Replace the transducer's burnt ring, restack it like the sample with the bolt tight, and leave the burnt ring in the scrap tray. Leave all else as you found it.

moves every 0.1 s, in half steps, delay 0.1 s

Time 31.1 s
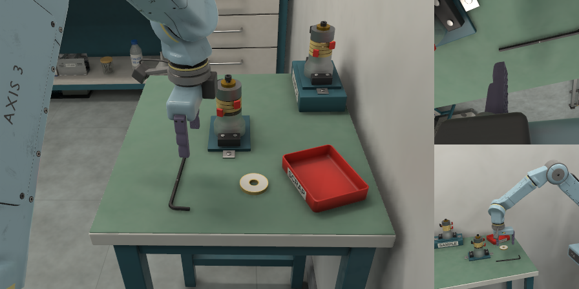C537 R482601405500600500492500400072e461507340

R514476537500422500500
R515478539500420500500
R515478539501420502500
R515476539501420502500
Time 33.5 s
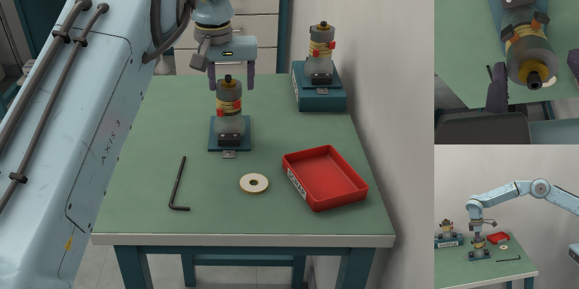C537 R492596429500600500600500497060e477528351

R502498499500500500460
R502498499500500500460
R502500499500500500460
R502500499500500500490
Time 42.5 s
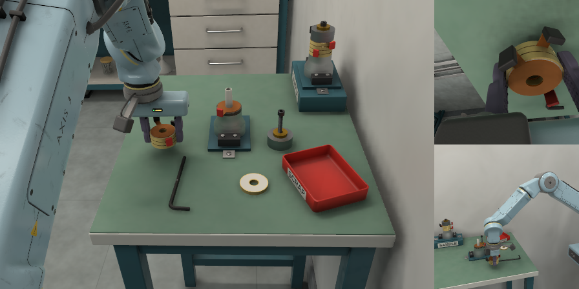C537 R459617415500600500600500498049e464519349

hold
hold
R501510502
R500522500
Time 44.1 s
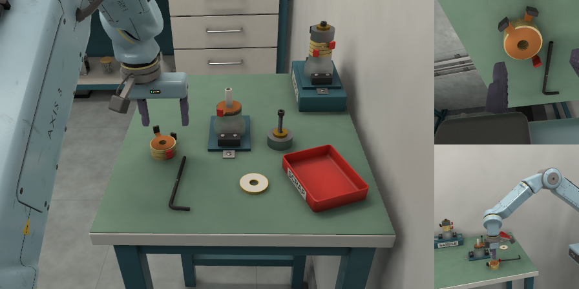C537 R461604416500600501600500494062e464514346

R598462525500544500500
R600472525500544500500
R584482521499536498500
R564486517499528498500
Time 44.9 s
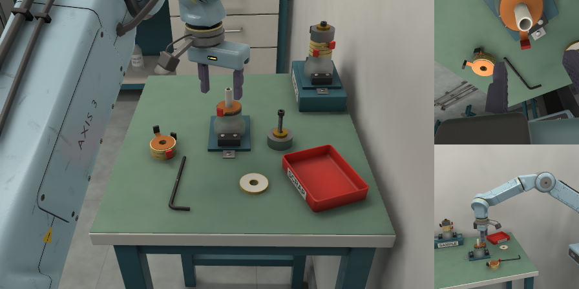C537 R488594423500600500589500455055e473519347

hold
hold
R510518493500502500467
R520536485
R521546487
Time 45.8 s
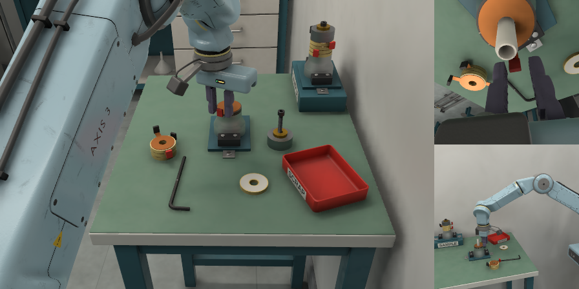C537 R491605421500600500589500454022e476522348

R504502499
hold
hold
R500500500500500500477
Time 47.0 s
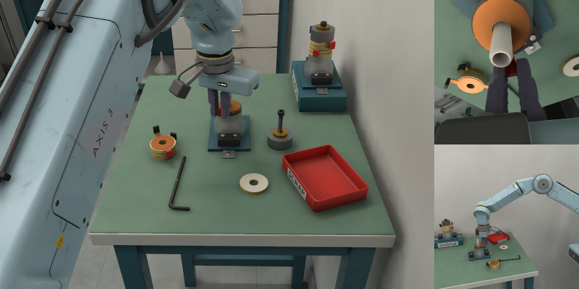C537 R492606421500600500589500454010e477522348

R498466501
R500458500
R500456500
R500454500
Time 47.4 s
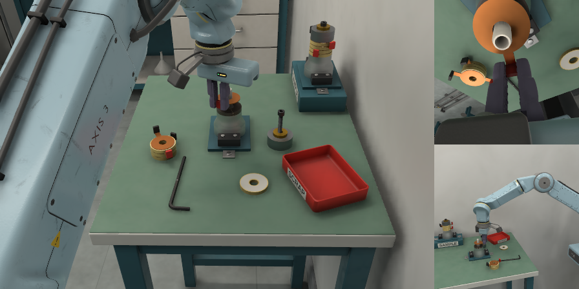C537 R492600421500600500589500454010e476520347

R501456496
R510478474
R520506450
R525536435
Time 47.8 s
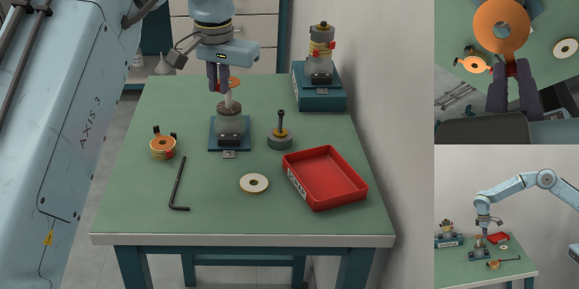C537 R493592418500600500589500454010e476515343

R526558431
R526568429
R524568429500502500500
R520558439
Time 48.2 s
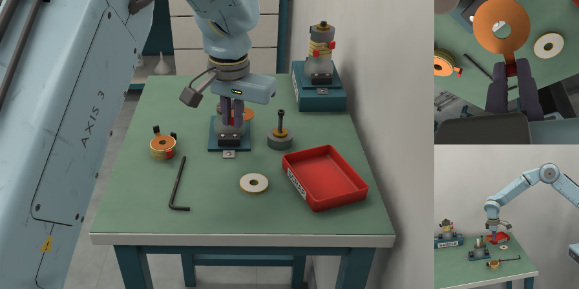C537 R499603404500600500589500454010e480510337

R517544455
R510526474
hold
hold
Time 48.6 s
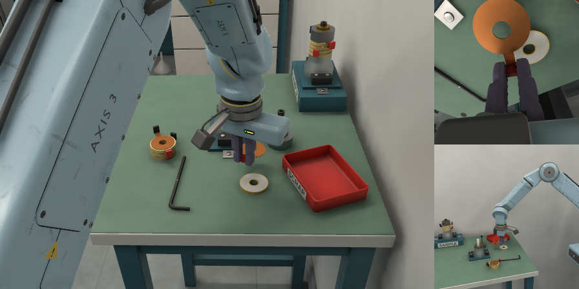C537 R502613394500600500589500454010e484509335

hold
R498506473
R498516446
R498524440
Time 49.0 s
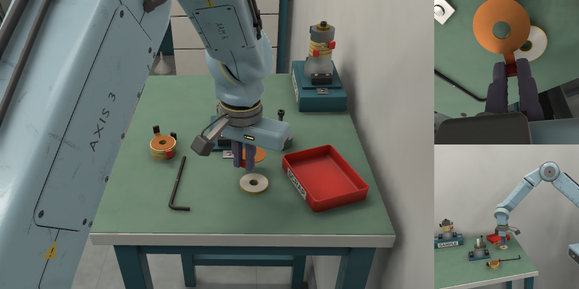C537 R502614390500600500589500454010e484508335

R499530452
R497528472
R499518490
hold
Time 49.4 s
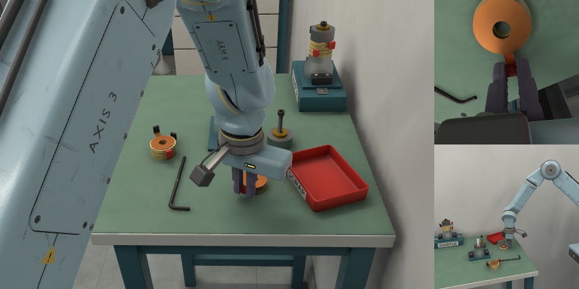C537 R502620381500600500589500454010e485506332

R500502500500500500510
hold
hold
hold
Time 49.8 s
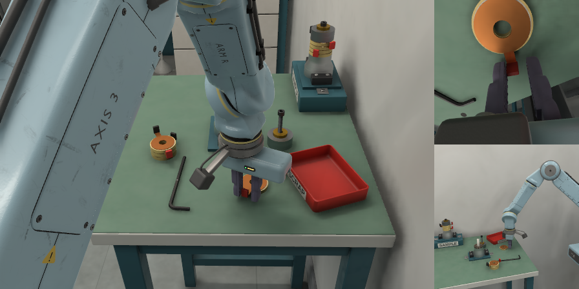C537 R502621381500600500589500454020e485507333

hold
R499500503
R497500503
hold
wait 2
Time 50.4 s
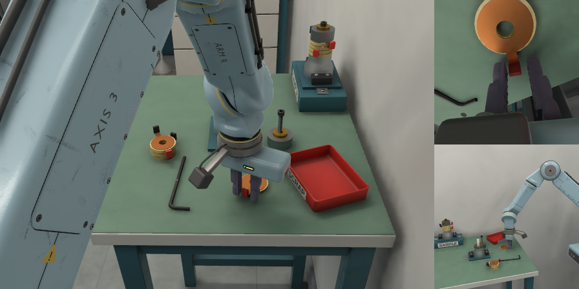C537 R501621382500600500589500454020e485507333

R500478500
R499454504500498500540
R493442530500490500540
R485444559500484500540
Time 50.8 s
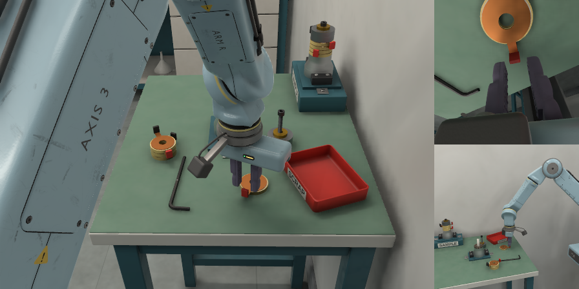C537 R501614383500600500589500455024e484504331

R478452583500478500540
R476460590500474500530
R476464596498472501500
R476464596500472500500
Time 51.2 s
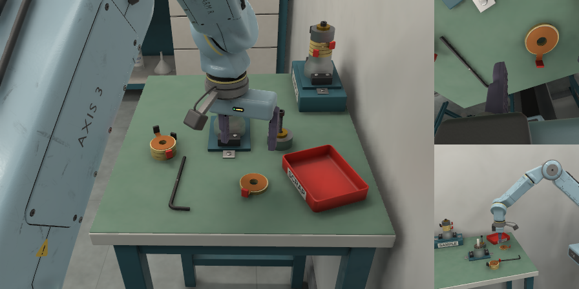C537 R496604400500600500596500471072e481506334

R477466593500472500500
R477466591500474500500
R479472578501478502500
R485478557503484501500
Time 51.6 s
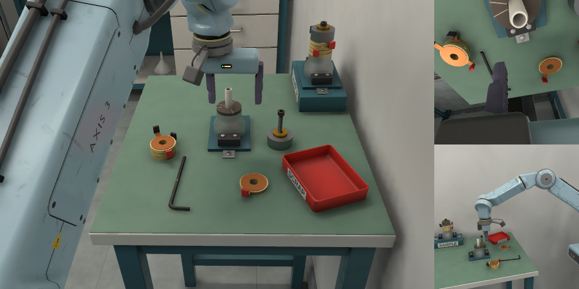C537 R491596420500600499600500491072e478516344

R493488532502492499500
hold
hold
R502500499500500500500
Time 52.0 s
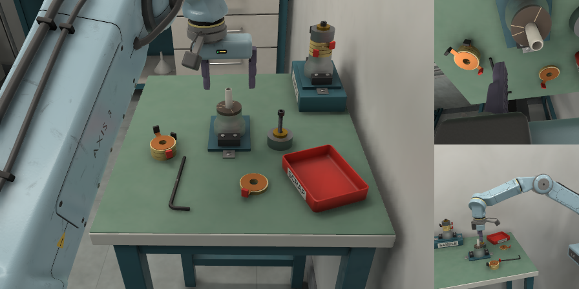C537 R489594426500600500600500497072e476522348

hold
hold
R505524509500500500488
R512548517
R512558517
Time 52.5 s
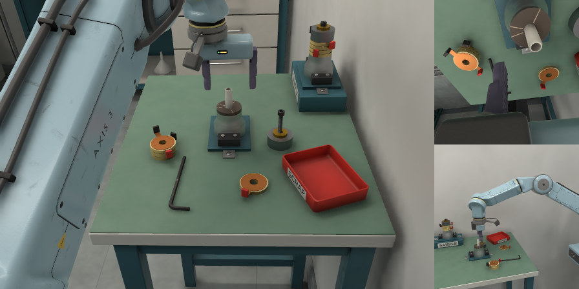C537 R490595427500600500600500497071e477524349

R507552508
R501536504
R500522500
R502508499
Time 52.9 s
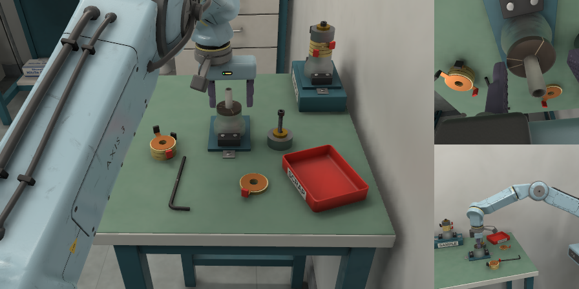C537 R491606429500600500600500497060e478531353

R504502499
R504500501
R502500499500500500460
R502500499500500500460
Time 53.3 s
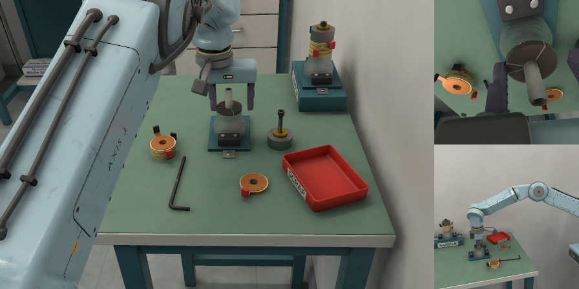C537 R492607429500600500600500497060e478532353

R502500499500500500460
R502500499500500500460
R502500499500500500490
R502500499500500500490
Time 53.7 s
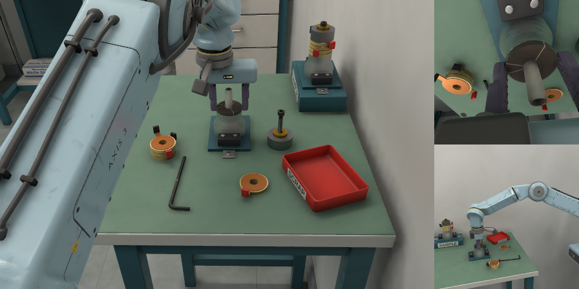C537 R492607429500600500600500497049e478532353

R500500500500500500490
hold
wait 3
R500478500
R501458502
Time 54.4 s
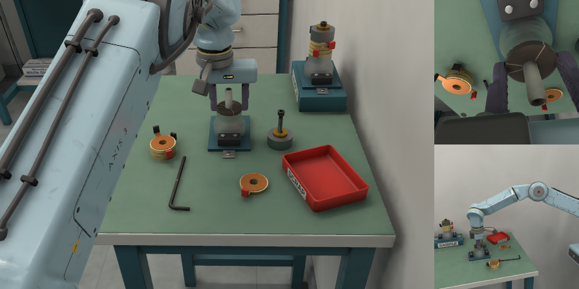C537 R492607429500600500600500497049e478532353

R501446502
R502448499e503480489
R506444494
R516448484500496500500
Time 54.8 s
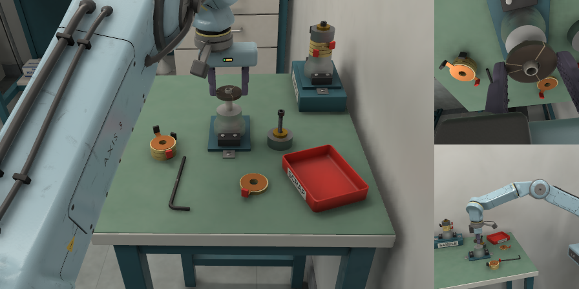C537 R492597429500600500600500497049e478528351

R537482457500490500500
R561516428500484500500
R574532416501480502500
R572536416500480500500
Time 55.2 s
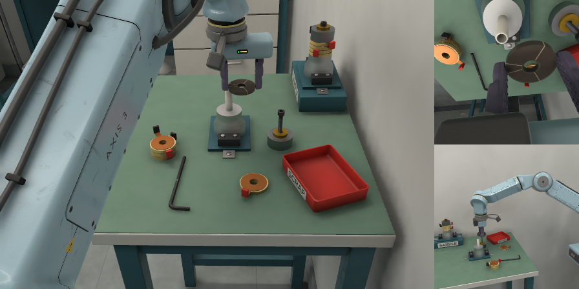C537 R500593420500600500600500504049e483519344

R569538415500480500500
R571536414500480500500
R573536414500480500500
R569534419500482500500
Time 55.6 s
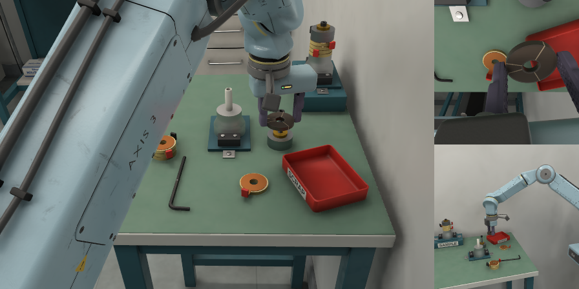C537 R516602402500600500598500519049e494513333

R560530431500484500500
R548524445500488500500
R524512469500494500500
R507502489
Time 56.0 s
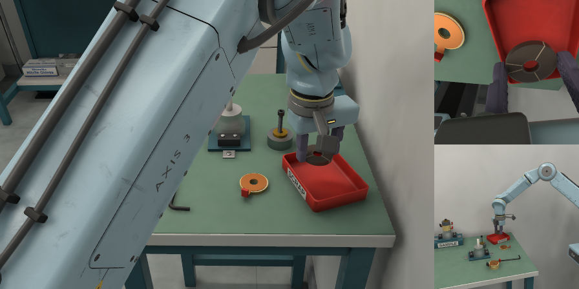C537 R529608387500600500595500531049e504512325

R500498500
hold
R501502502
R504518511
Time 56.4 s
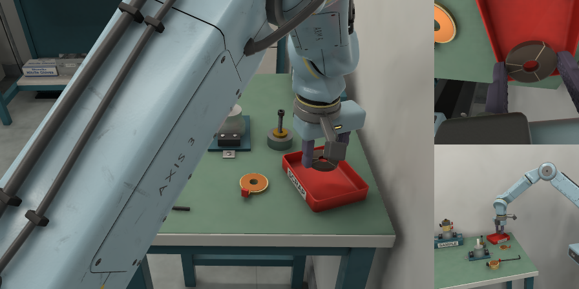C537 R530609386500600500595500532049e504512324

R505538517500502500500
R504550513
R501550504499502498500
R502536499
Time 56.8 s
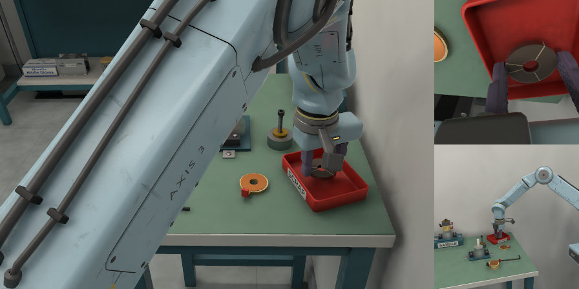C537 R531617388499600500595500531049e506517328

R500520500
R500508500
R500502500500500500510
R497500499500500500508
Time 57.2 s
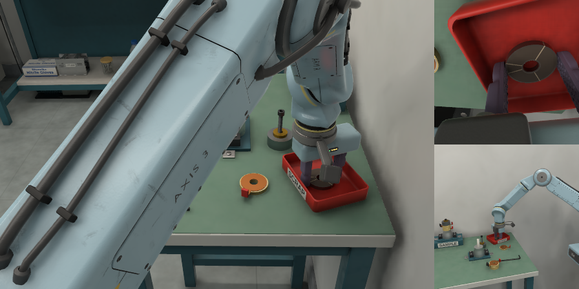C537 R531621388500600500595500531049e507520330

hold
R497500499
hold
hold
hold
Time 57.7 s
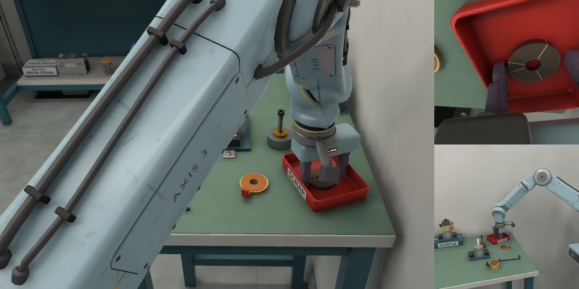C537 R531621388500600500595500531057e507520330

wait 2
R500470500
R494444500500502500515
R460444500500512500500
R422468500500524500500
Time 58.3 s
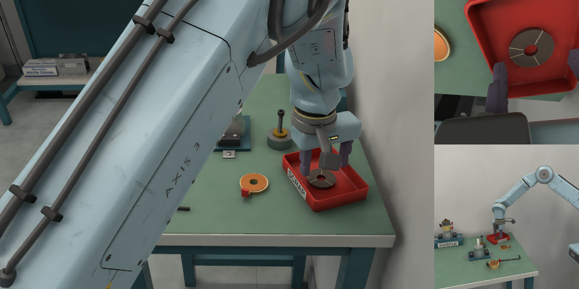C537 R530614388500600500596500529065e505516328

R394490498500532500500e442460504
R387506494500536500500e440470511
R402514496500532500500
R422512498500524500500
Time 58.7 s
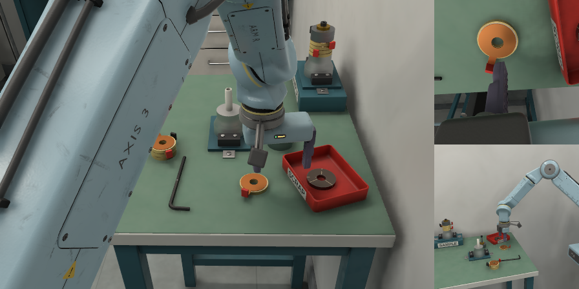C537 R507613387500600500600500506072e493508329

R458504499500514500500
R487502500
hold
hold
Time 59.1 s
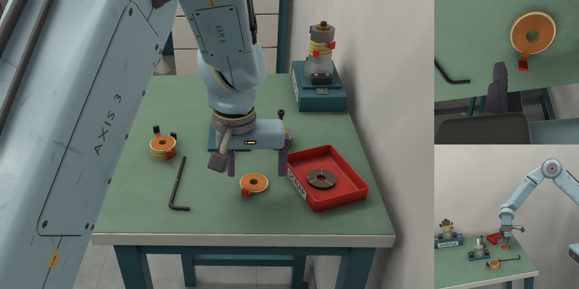C537 R499614387500600500600500497072e486505330

R506514511500498500488
R512530519
R509538516498500501500
R504536507
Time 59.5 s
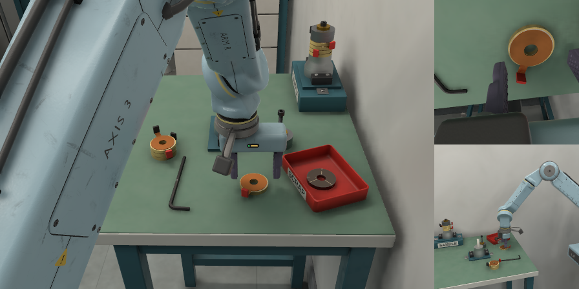C537 R501618389500600500600500497060e488508333

R501526502
R500516500
R502504499
R504500499
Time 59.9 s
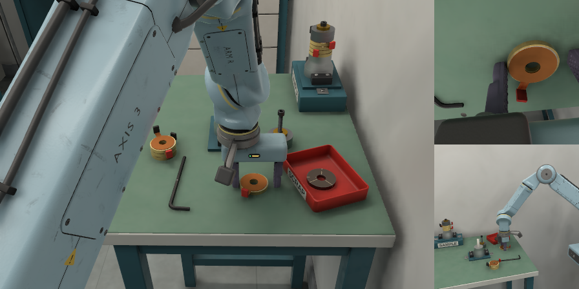C537 R501623390500600500600500497060e489513336

R504500501500500500460
R502500499500500500460
R500500500500500500460
R500500500500500500460
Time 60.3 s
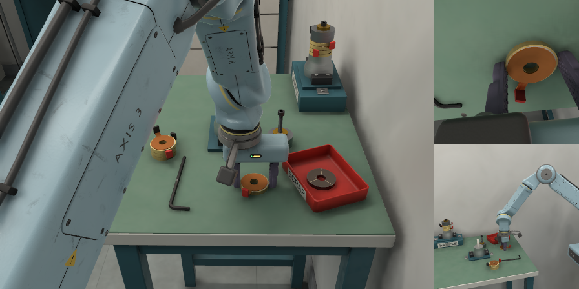C537 R502623390500600500600500497048e489513336

R500500500500500500490
R500500500500500500490
R500500500500500500490
hold
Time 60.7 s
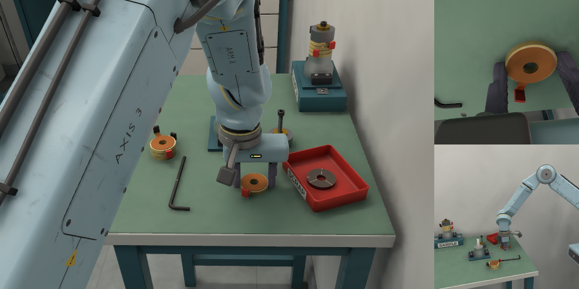C537 R502623390500600500600500497048e489513336

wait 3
R499474504
R496448514
R491434538
R485434566
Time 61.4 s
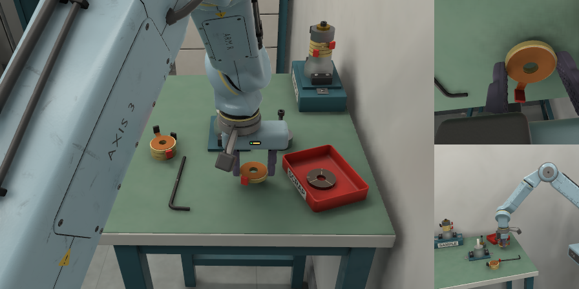C537 R501616392500600500600500497048e488510334

R480432582
R480434582
R482438581
R481438584
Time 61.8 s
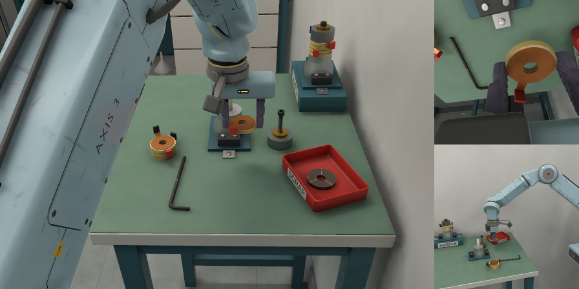C537 R497601409500600500600500497048e483511338

R482444581
R483456577
R486484561
R491518538
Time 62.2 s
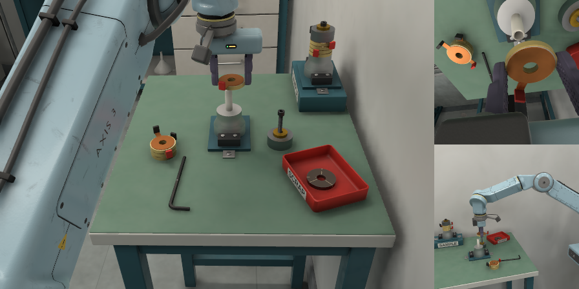C537 R493590426500600500600500497048e478521347

R497526518502500499500
R498514507
hold
hold
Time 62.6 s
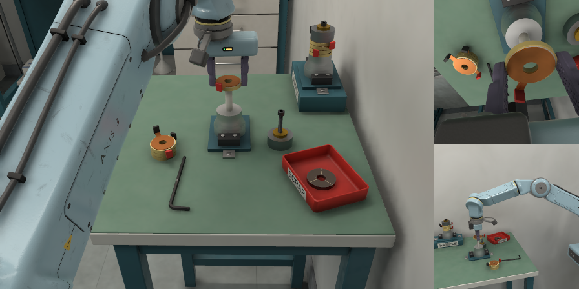C537 R492594429500600500600500497048e477527351

R500502500
R499506498
R499516498
R502522499
R502530499
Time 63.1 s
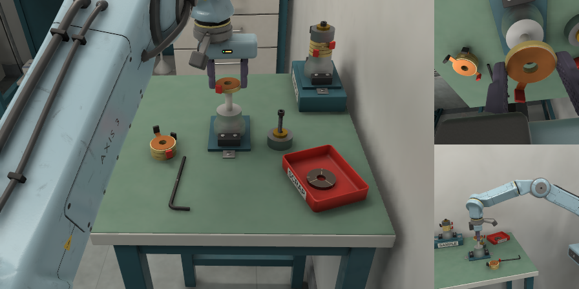C537 R492596429500600500600500497048e477527351

R500534500
R498538501
R500538500
R500532500
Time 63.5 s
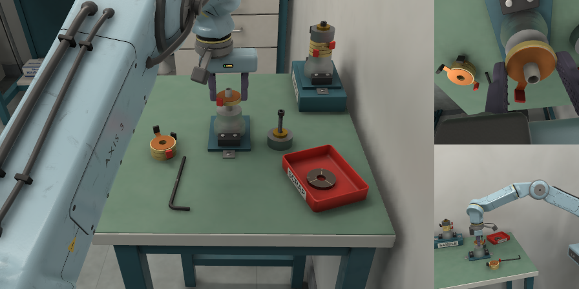C537 R492603429500600500600500497047e478530352

R500518500
R500504500
R500500500
hold
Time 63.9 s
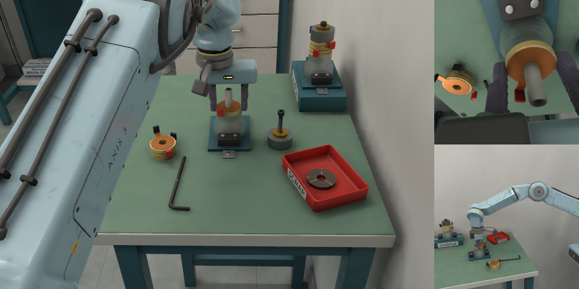C537 R492608429500600500600500497047e478531353

hold
R498500501500500500515
R496496499
R496476499
R497450499500500500517
R487428494
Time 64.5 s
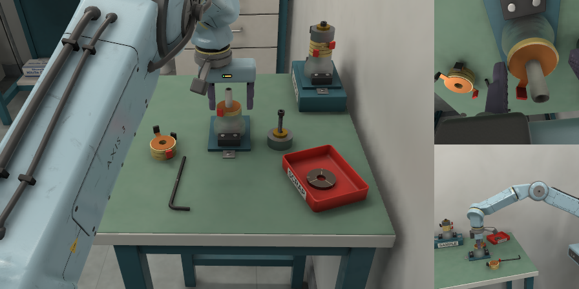C537 R491606429500600500600500497063e478530353

R469426487
R439462473
R418506461e471446474
R406532455e467454477
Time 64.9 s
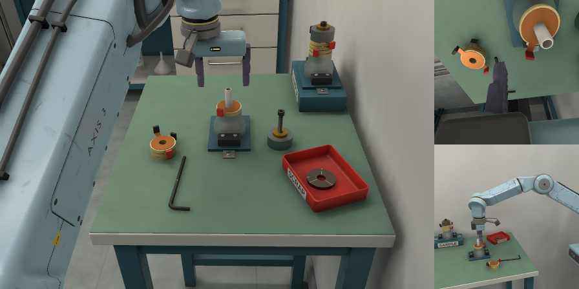C537 R484593426500600500600500497072e473520348

R408542456e465466484
R411550459
R423552464
R447550473
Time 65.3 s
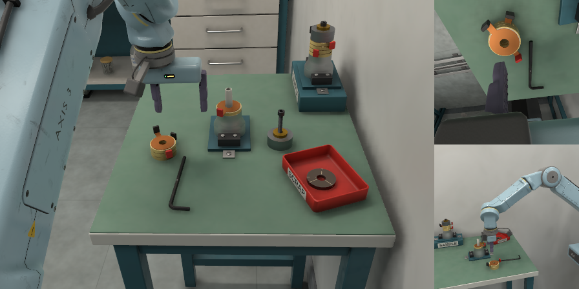C537 R464601416500600500600500497072e466513344

R472544486
R492528494
R497510499
hold
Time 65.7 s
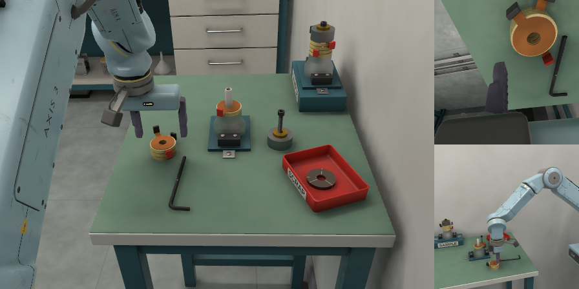C537 R457611412500600500600500497072e463513346

hold
R506516513500500500488
R513534521
R511548515
